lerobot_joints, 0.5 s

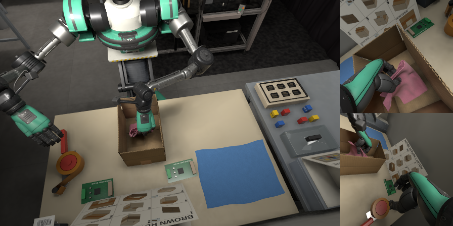R joints 67 51 -29 86 81 -90 -22, 564 -298 1085, 0 0 -100, 71 70 0, 42, tips 15 19 124, 21 75 125, 4 75 125, -12 75 122, -27 78 110. L joints 75 24 -70 92 58 -89 65, 514 2 928, -33 -12 -94, -94 -1 33, 0, tips 20 -46 121, 21 -61 126, 4 -56 125, -13 -50 121, -27 -52 110. Torso joints 258. Base. Camera 920 65 1711, -50 9 -86, 17 99 0
{"right_j1.pos": 67.5, "right_j2.pos": 50.7, "right_j3.pos": -28.6, "right_j4.pos": 85.7, "right_j5.pos": 81.0, "right_j6.pos": -90.4, "right_j7.pos": -22.2, "right_grip.pos": 43, "right_thumb_x.pos": 15.0, "right_thumb_y.pos": 18.6, "right_thumb_z.pos": 124.2, "right_index_x.pos": 21.1, "right_index_y.pos": 74.9, "right_index_z.pos": 125.1, "right_middle_x.pos": 4.1, "right_middle_y.pos": 75.4, "right_middle_z.pos": 125.3, "right_ring_x.pos": -12.5, "right_ring_y.pos": 75.4, "right_ring_z.pos": 121.6, "right_little_x.pos": -27.5, "right_little_y.pos": 77.5, "right_little_z.pos": 109.6, "left_j1.pos": 75.5, "left_j2.pos": 23.9, "left_j3.pos": -69.6, "left_j4.pos": 92.1, "left_j5.pos": 57.6, "left_j6.pos": -88.7, "left_j7.pos": 65.1, "left_grip.pos": 0, "left_thumb_x.pos": 20.1, "left_thumb_y.pos": -46.3, "left_thumb_z.pos": 121.2, "left_index_x.pos": 21.1, "left_index_y.pos": -61.4, "left_index_z.pos": 126.5, "left_middle_x.pos": 4.3, "left_middle_y.pos": -56.2, "left_middle_z.pos": 125.3, "left_ring_x.pos": -12.7, "left_ring_y.pos": -50.0, "left_ring_z.pos": 121.3, "left_little_x.pos": -27.4, "left_little_y.pos": -52.2, "left_little_z.pos": 109.6, "t1.pos": 257.5, "forward.pos": 0.0, "left.pos": 0.0, "turn_left.pos": 0.0}

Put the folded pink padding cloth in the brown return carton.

{"right_j1.pos": 67.5, "right_j2.pos": 50.7, "right_j3.pos": -28.6, "right_j4.pos": 85.7, "right_j5.pos": 81.0, "right_j6.pos": -90.4, "right_j7.pos": -22.2, "right_grip.pos": 44, "right_thumb_x.pos": 15.0, "right_thumb_y.pos": 18.4, "right_thumb_z.pos": 124.2, "right_index_x.pos": 21.1, "right_index_y.pos": 75.0, "right_index_z.pos": 125.1, "right_middle_x.pos": 4.2, "right_middle_y.pos": 75.8, "right_middle_z.pos": 125.3, "right_ring_x.pos": -12.4, "right_ring_y.pos": 75.5, "right_ring_z.pos": 121.6, "right_little_x.pos": -27.5, "right_little_y.pos": 77.7, "right_little_z.pos": 109.6, "left_j1.pos": 75.4, "left_j2.pos": 22.5, "left_j3.pos": -69.8, "left_j4.pos": 88.3, "left_j5.pos": 57.7, "left_j6.pos": -87.6, "left_j7.pos": 63.1, "left_grip.pos": 0, "left_thumb_x.pos": 20.9, "left_thumb_y.pos": -74.5, "left_thumb_z.pos": 104.8, "left_index_x.pos": 19.5, "left_index_y.pos": -34.8, "left_index_z.pos": 114.7, "left_middle_x.pos": 4.9, "left_middle_y.pos": -44.3, "left_middle_z.pos": 119.2, "left_ring_x.pos": -12.7, "left_ring_y.pos": -50.0, "left_ring_z.pos": 121.3, "left_little_x.pos": -27.4, "left_little_y.pos": -52.1, "left_little_z.pos": 109.6, "t1.pos": 257.5, "forward.pos": 0.0, "left.pos": -0.1, "turn_left.pos": 0.0}
